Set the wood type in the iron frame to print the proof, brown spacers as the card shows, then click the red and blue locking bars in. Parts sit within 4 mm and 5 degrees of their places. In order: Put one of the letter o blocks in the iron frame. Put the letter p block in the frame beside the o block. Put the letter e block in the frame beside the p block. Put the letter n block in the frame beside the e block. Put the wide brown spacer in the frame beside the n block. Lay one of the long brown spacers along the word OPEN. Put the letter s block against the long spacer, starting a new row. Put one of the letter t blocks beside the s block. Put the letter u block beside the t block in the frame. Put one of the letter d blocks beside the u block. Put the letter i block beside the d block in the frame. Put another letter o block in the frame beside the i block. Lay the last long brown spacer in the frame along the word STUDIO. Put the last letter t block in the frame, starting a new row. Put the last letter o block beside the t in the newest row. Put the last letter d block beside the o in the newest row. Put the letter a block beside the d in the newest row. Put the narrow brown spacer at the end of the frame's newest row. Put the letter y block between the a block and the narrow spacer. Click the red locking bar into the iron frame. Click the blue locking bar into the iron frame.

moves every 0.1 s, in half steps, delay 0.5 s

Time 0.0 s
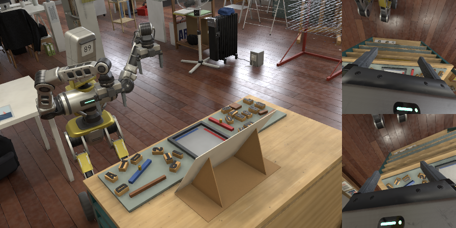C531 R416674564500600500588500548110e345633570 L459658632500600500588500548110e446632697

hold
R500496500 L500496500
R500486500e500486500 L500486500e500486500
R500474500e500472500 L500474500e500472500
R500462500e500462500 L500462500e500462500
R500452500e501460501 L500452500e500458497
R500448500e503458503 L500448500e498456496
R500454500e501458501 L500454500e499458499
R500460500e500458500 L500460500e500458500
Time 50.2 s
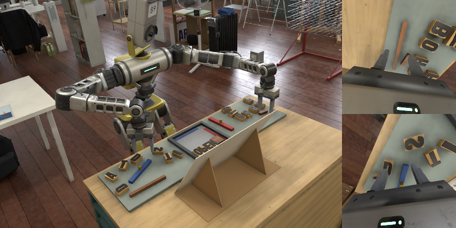C531 R450709527500600499600500491063e379639532 L600709592499600500432499573053e566664654

L497500500499500499500
L499502501e503492508
L499506501e502498504
L500520500e499508501
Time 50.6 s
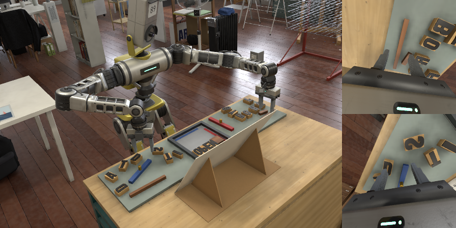C531 R450709527500600499600500491063e379639532 L601709592500600500432499573053e566663654

L500538500e499514499
L500544500
L500542500
L500528500
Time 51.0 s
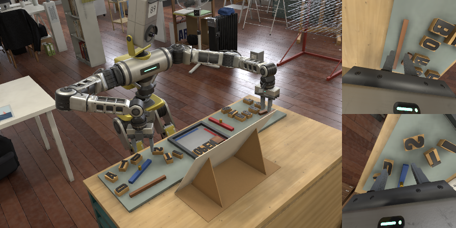C531 R450709527500600499600500491063e379639532 L600709592500600500432500573026e566663655

L500514500
hold
hold
hold
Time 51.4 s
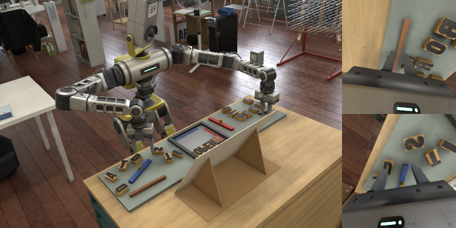C531 R450709527500600499600500491063e379639532 L600717592500600500432500573026e566665656

L500500500500500500482
hold
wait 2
L500492500
L500480500500500500495
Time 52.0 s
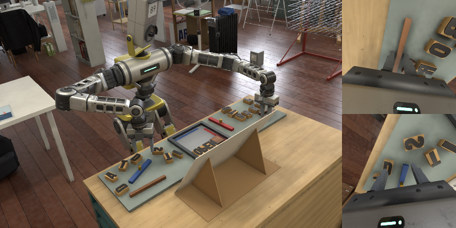C531 R450709527500600499600500491063e379639532 L600720592500600500432500573026e566667656

L499462499
L494450497
L474456487
L446474470
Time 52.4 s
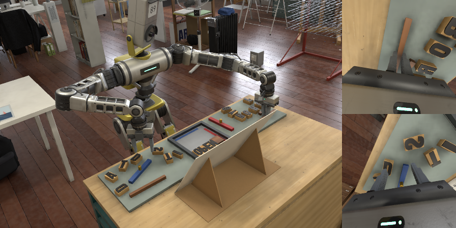C531 R450709527500600499600500491063e379639532 L600720592500600500432500573012e566667656

L415492454501504501500
L393498442e493508472
L380500436500504500500e491506459
L377500433500504500500
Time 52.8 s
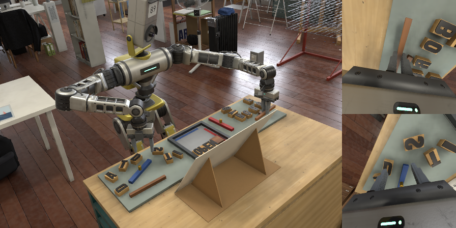C531 R450709527500600499600500491063e379639532 L599711592500600499432501573012e566664656

L377502433500504500500
L377502433500504500500
L377500433500504500500
L377500436500504500500e460506424
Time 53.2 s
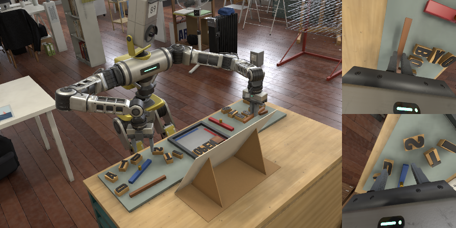C531 R450709527500600499600500491063e379639532 L580709581500600500434500575012e565665652

L379500435499504501500e455500422
L379500435499504501500e446496419
L390506440500504500500
L411510450500504500500
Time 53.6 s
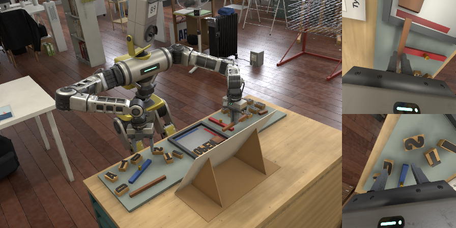C531 R450709527500600499600500491063e379639532 L553709567501600500436500577012e561668640

L439512467
L471506485
L491502495
hold
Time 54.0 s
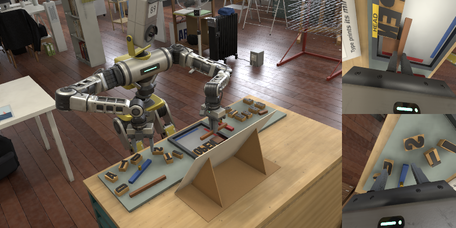C531 R450709527500600499600500491063e379639532 L527710553501600500438500579012e551668623

hold
hold
L501506501499502501500
L500514503
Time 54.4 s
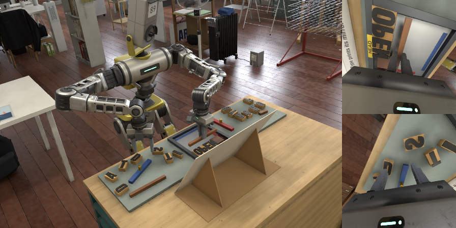C531 R450709527500600499600500491063e379639532 L516711547501600501439500579012e542669613

L500524503
L500532500
L500528500
L500518500
L497508497
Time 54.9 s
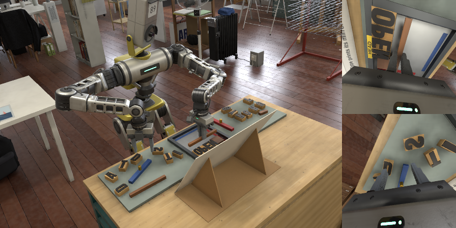C531 R450709527500600499600500491063e379639532 L516712547500600500440500580012e542669614

L494504495
hold
hold
hold
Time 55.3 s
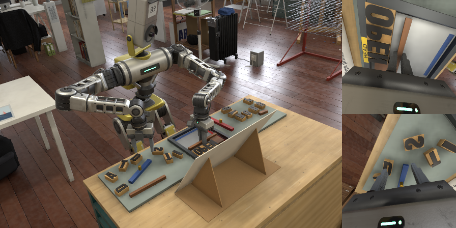C531 R450709527500600499600500491063e379639532 L516718548500600500440500580012e542672615

L500502500500500500510
L500502500500500500504
hold
hold
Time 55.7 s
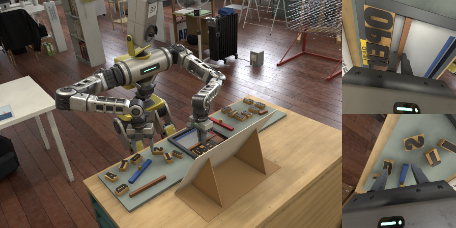C531 R450709527500600499600500491063e379639532 L515719547500600500440500580012e541673614

L500496500
L500486500
L500472500
L500458500
L503452503
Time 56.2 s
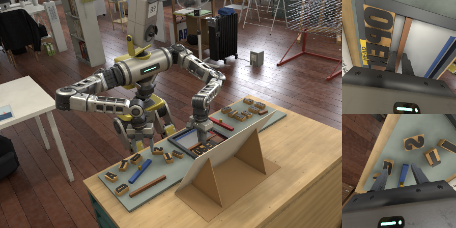C531 R450709527500600499600500491063e379639532 L515719547500600500440500580016e541673614

L516466515
R503500503 L536486532e534494531
R516500512 L565498556500498500500e556502561
R532500524 L589500577e567506584
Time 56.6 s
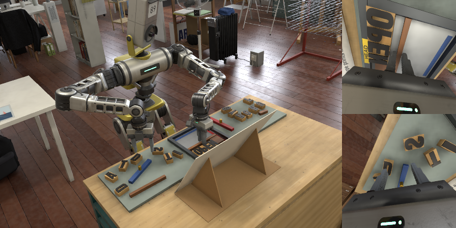C531 R450709527500600499600500491063e379639532 L515716547500600500440500580016e541672614

R553500542 L600502589e566506597
R564500552 L603502592e560502604
R550500540 L606502592501498501500e550498606
R527500521 L606500592e540494605
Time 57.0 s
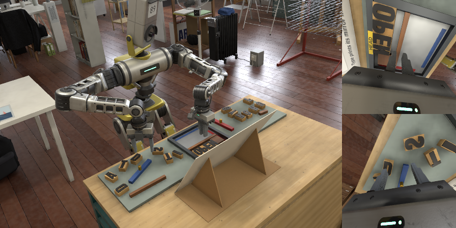C531 R450709527500600499600500491063e379639532 L519709550500600500440500580016e545669616

R510500507 L603500592e530492605
L603500592e521488599
L604502590e514484596
L604500590500498500500
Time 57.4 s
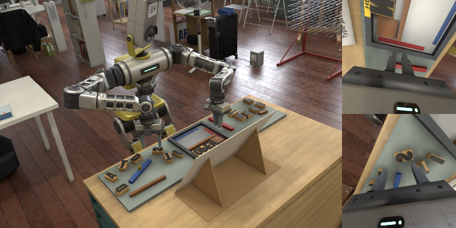C531 R460709535500600499600500491063e390637529 L540709568500600499439501579016e559670636

L604500590
L604500590501498499500
L601500588
L591502581
